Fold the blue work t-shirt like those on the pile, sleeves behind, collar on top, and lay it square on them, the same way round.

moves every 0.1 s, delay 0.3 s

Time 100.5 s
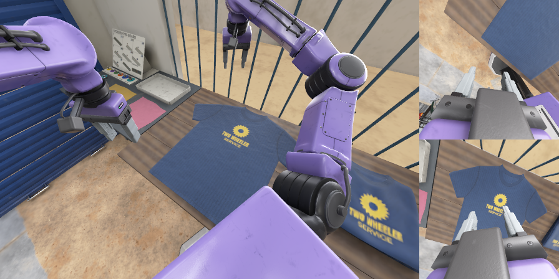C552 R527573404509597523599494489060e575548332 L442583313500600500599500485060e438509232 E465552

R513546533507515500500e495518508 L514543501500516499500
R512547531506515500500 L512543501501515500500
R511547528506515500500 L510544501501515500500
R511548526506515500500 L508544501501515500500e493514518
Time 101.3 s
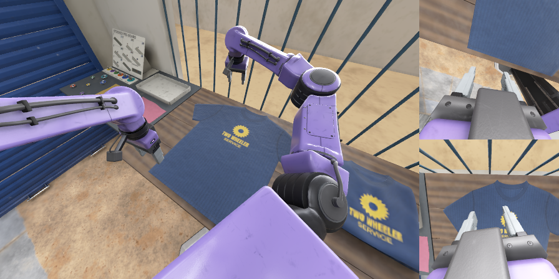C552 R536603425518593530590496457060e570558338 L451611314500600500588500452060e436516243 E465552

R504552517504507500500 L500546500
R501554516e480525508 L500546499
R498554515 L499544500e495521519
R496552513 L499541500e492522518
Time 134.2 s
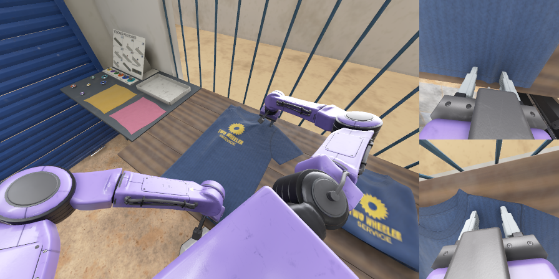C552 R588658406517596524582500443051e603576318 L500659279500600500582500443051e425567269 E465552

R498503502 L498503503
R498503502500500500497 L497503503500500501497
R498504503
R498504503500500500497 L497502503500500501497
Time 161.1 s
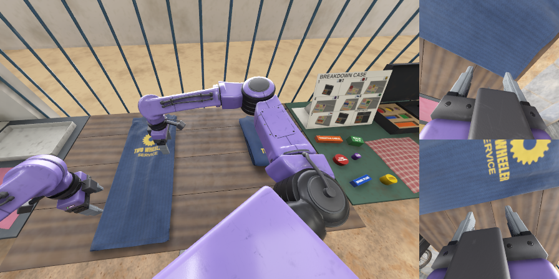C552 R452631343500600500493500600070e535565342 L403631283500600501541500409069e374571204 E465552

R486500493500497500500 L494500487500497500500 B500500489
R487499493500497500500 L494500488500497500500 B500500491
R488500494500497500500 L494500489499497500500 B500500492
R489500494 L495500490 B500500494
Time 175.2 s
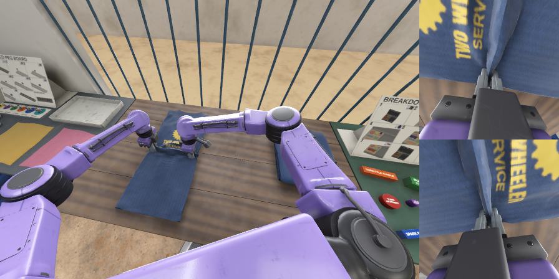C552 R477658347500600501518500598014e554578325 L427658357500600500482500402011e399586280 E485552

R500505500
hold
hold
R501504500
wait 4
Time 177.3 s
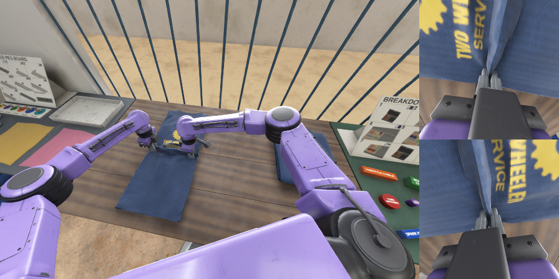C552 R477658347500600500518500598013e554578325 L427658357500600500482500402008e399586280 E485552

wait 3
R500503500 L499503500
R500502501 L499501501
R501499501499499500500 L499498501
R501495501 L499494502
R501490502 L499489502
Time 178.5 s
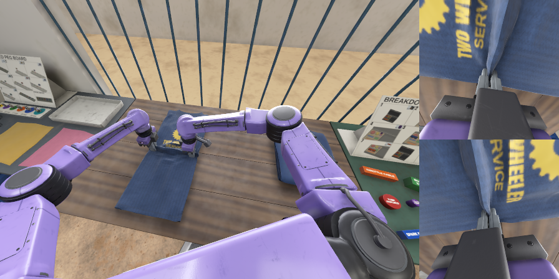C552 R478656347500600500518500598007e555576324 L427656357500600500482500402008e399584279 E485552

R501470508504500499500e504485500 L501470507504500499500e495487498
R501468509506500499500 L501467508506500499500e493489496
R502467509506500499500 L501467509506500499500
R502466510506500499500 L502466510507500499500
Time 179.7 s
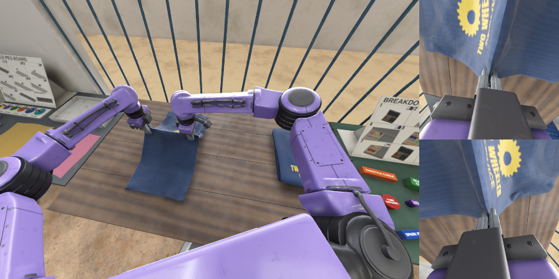C552 R479629355503599514517485597007e557562323 L428629364503599514482515403008e396573278 E485552

R502466513508500498500e500486496 L502466512508500499500
R502465513509500498500 L502466512508500499500
R502465513509500498500 L502465513509500498500
R502465513509500499500 L503465513509500498500
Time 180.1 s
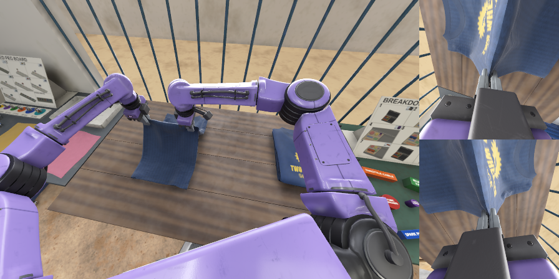C552 R480618359504597522517478596007e557556322 L428618368504597523483523404008e396570278 E485552

R503465513509500499500 L502465513509500498500
R503465513508500499500e500487495 L502465512508500499500
R503465512508500498500e499488495 L502465512508500499500
R502465511508500498500 L503465511509500499500
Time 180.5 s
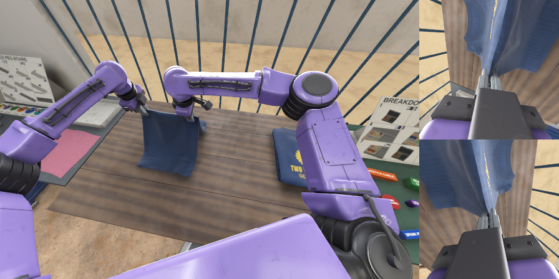C552 R480607363506595531517468593007e557550320 L429607372506595532483532407008e396566277 E485552

R502466510509500498500 L502465510509500498500e501493500
R501466508509500498500 L502465508509500498500
R501466507508500499500 L501466507508500498500
R501465507507500499500 L502465507508500499500
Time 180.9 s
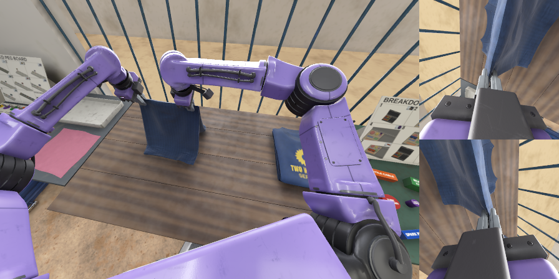C552 R481594367508591541516459590007e557545318 L430594377507591541484542411008e396561277 E485552

R502466507507500499500e498488494 L501466506507500499500
R501466506507500499500e497489494 L502466506507500499500
R501467505507500499500e497489494 L501466505507500499500
R501468505507500499500e497489494 L501469505506500499500
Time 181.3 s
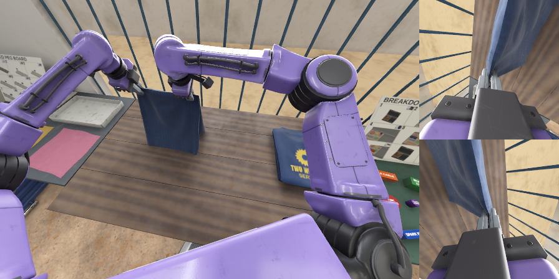C552 R482583370509587549515451586007e556540316 L430583379509587549485550415008e397558277 E485552

R501471504506500499500e497490494 L500471504506500499500
R501474503506500499500e497492495 L501475503505500499500
R501478502505500499500 L501478502505500499500
R500482501 L501482501
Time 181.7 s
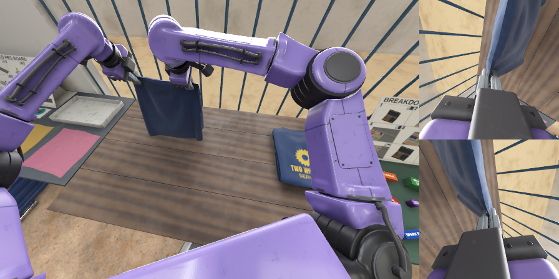C552 R482574372510584554515445582007e555537314 L431573381510583555485556418008e398556276 E485552

R500485501503500499500 L500485501503500500500
R500490500 L500489500502500500500
R500493501 L500493500
R500496500501500500500
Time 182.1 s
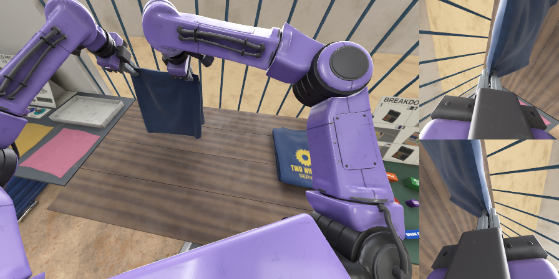C552 R482565373511580559514440579007e554534312 L431565382511580559486560421008e399553276 E485552

R500498500
hold
hold
hold
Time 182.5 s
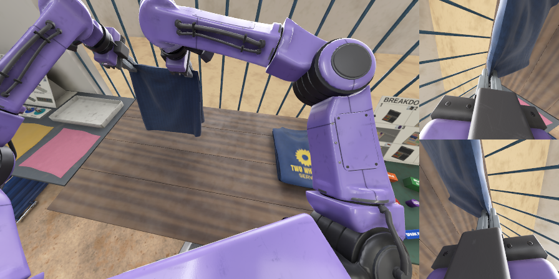C552 R482563373511579560514439578007e554533312 L431563382511579560486561422008e399552276 E485552

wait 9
B500500497
B501500488
B501500476
R502500501 L502499501 B502500463
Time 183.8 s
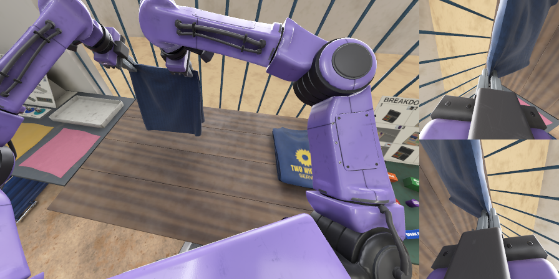C552 R482563373511579560514439578007e554533312 L431563382511579560486561422008e399552276 E485552

R504500501 L504499502 B502500452
L504499501 B503500442
B503500434
R502499500 L502499500 B503500427
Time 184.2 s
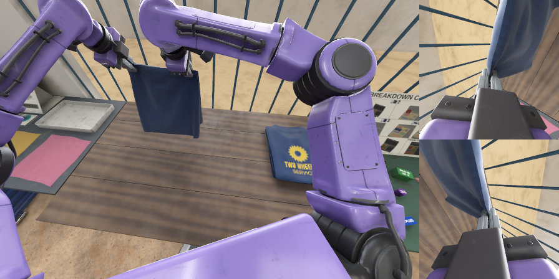C552 R482563373511579560514439578007e553533313 L431563382511579560486561422008e398552274 E485552

B503500421
B503500417
B504500415
B504500415
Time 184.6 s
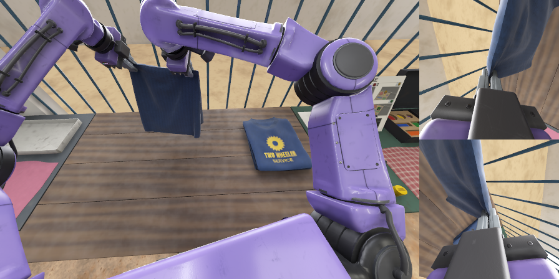C552 R483563373511579560514439578007e552533313 L431563382511579560486561422008e398552273 E485552

B504500416
B503500420
B503500426
B503500433
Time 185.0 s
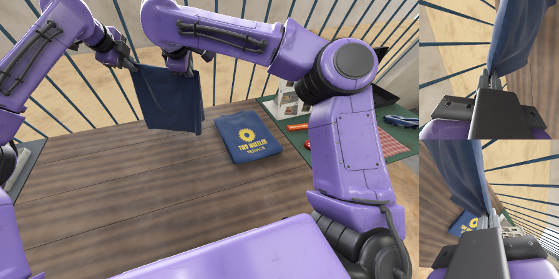C552 R483563373511579560514439578007e552533313 L432563382511579560486561422008e398552273 E485552

B503500442
L499500499 B503500452
R498500499 L498500499 B502500463
B501500475
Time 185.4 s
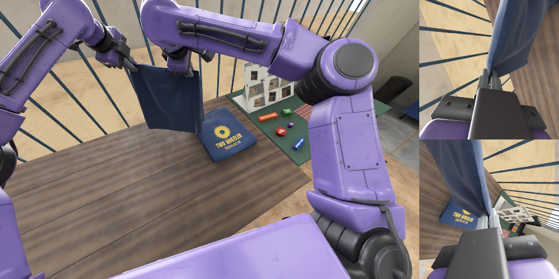C552 R483563373511579560514439578007e553533313 L432563382511579560486561422008e398552274 E485552

B501500487
R498499498 L497499498 B507500497
B520500501
B535500501
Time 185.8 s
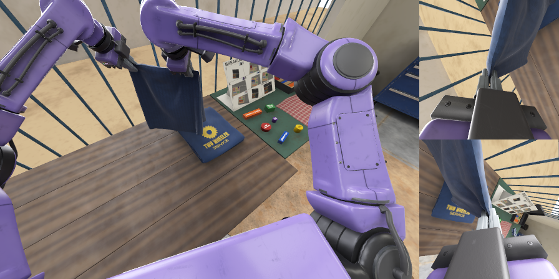C552 R482563373511579560514439578007e554533312 L431563382511579560486561422008e399552276 E485552

B543500500
B541500500
B529500500
hold
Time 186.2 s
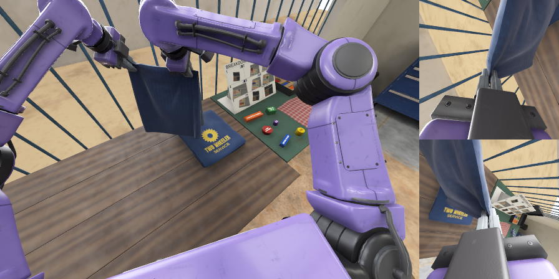C552 R482562373511579561514438577007e555533311 L431562382511579561486562423008e399552275 E485552

hold
hold
L503494489
hold
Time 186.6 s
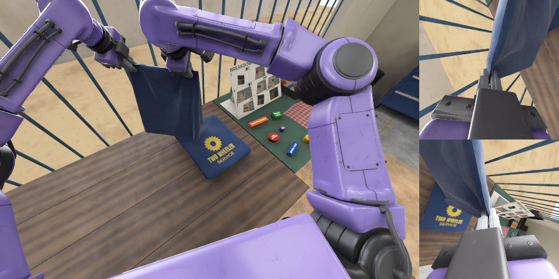C553 R483564371511580559514440579007e556533307 L431564381511580559486560421008e400552271 E485552

hold
L498506508
hold
hold
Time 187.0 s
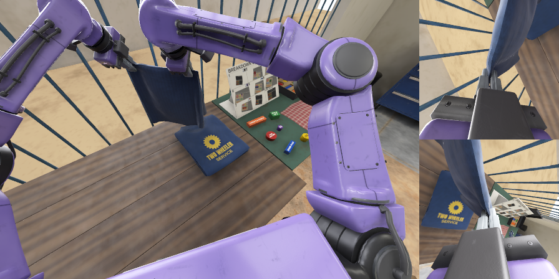C552 R482563373511579560514439578007e554533312 L431563382511579560486561422008e399552276 E485552

hold
hold
hold
hold
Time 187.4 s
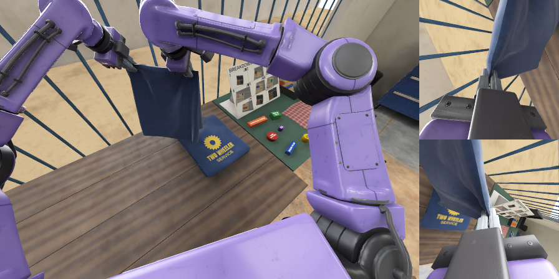C552 R482563373511579560514439578007e554533313 L431562382511579560486561422008e399552277 E485552

hold
hold
hold
hold
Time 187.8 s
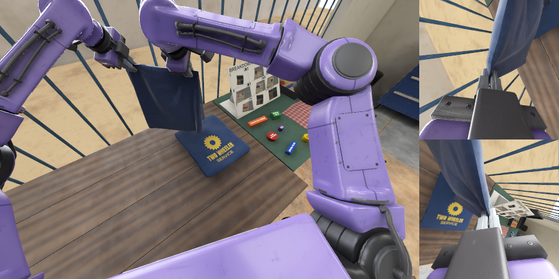C552 R482563373511579560514439578007e554533311 L431563382511579560486561422008e399552275 E485552

hold
hold
hold
hold
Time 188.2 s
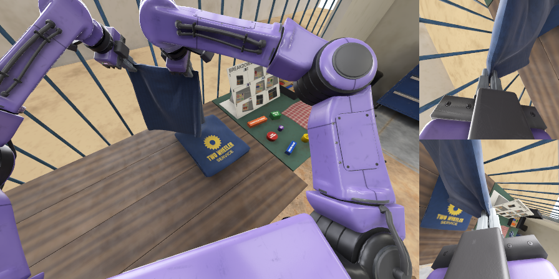C552 R482563373511579560514439578007e554533312 L431563382511579560486561422008e399552276 E485552

hold
hold
hold
hold
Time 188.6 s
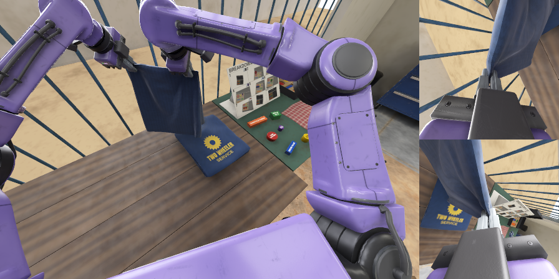C552 R482563373511579560514439578007e554533312 L431563382511579560486561422008e399552276 E485552

hold
hold
hold
hold
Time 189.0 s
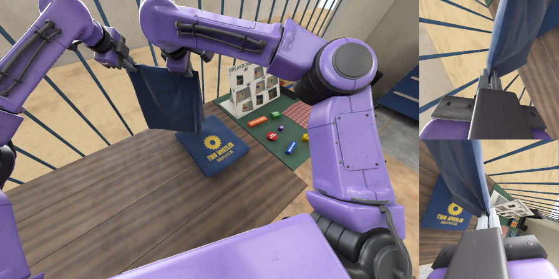C552 R482563373511579560514439578007e554533312 L431563382511579560486561422008e399552276 E485552

hold
hold
hold
hold
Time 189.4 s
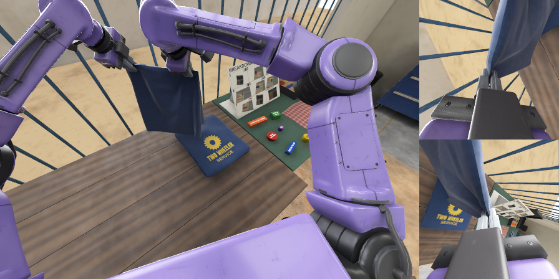C552 R482563373511579560514439578007e554533312 L431563382511579560486561422008e399552276 E485552

hold
hold
hold
hold
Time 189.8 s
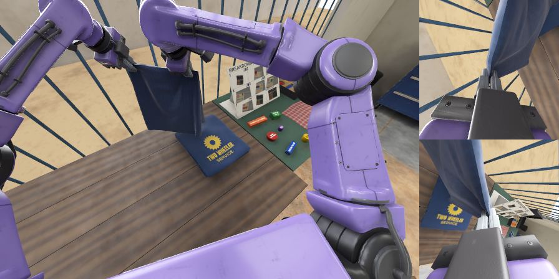C552 R482563373511579560514439578007e554533312 L431563382511579560486561422008e399552276 E485552

hold
R501500502500499500500 L501500500500499500500
R502500505501498500500 L501500501501498500500
R503500508501497500500 L502500501501497500500
R504500510502495500500 L503500502502495500500
